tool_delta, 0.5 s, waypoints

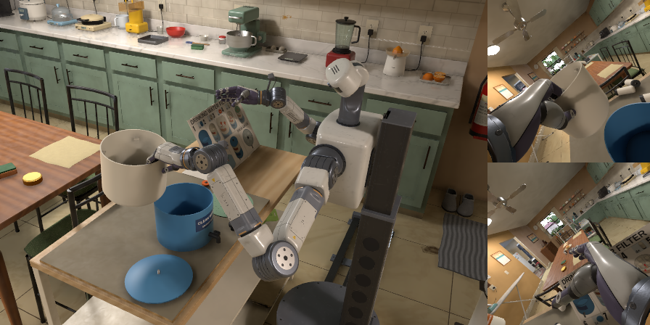R -56 633 1673, -81 14 -57, -59 -14 80, 96, tips 15 -12 123, 21 106 124, 4 106 125, -13 107 122, -28 104 102. L -227 648 1108, -46 83 31, 70 55 -45, 0, tips 17 -40 122, 20 -54 124, 5 -52 122, -12 -53 121, -28 -65 109. Base. Camera 1776, 1 49 87, 100 -3 0

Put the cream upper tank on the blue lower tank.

R500500499500500500500 L536559472501533549500t503465480i500515493m500507496r500501499l500502500 B500500500
